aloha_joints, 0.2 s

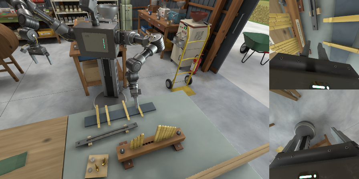R joints -24 144 28 128 -51 32 165, 409 -333 270, 0 0 -100, 0 -100 0, 110. L joints 108 47 -123 102 -57 -30 54, 644 422 124, 59 24 -77, -79 1 -61, 26. Torso joints 709. Base. Camera 1182 439 769, -74 -5 -67, -9 100 3
[1.881, 0.828, -2.153, 1.772, -0.986, -0.531, 0.942, 0.23, -0.413, 2.521, 0.493, 2.230, -0.888, 0.555, 2.875, 1.00, 0.709, 0.000, 0.000, 0.000]

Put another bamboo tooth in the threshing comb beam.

[1.912, 0.857, -2.180, 1.854, -1.045, -0.414, 0.548, 0.23, -0.412, 2.521, 0.494, 2.229, -0.889, 0.556, 2.875, 1.00, 0.708, 0.000, 0.000, 0.000]
